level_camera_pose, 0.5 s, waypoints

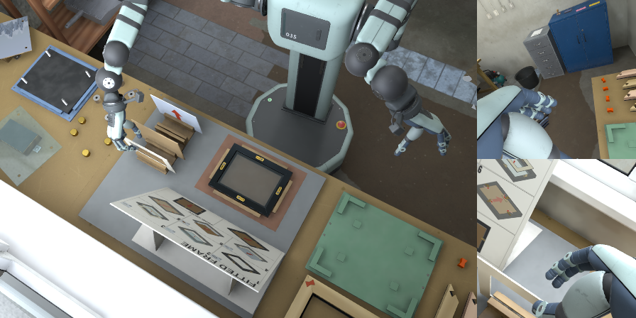R -371 1094 526, 41 91 -10, -50 13 -86, 26, tips 13 20 104, 20 59 105, 6 59 105, -8 34 56. L 360 881 381, 1 90 -43, -100 0 -2, 81, tips 13 10 103, 18 -89 104, 3 -89 105, -11 -90 102. Base. Camera 1265, -5 92 39, 100 6 0
R407774382541591490450513414026t500500500i500500500m500500500r500500500 L590720345501590457400500498081t500500500i500500500m500500500r500500500 B500500500

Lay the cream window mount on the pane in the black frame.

R407777382539591489450511414017t500505500i500496500m500495500r500501499 L590720345501591458400500498081
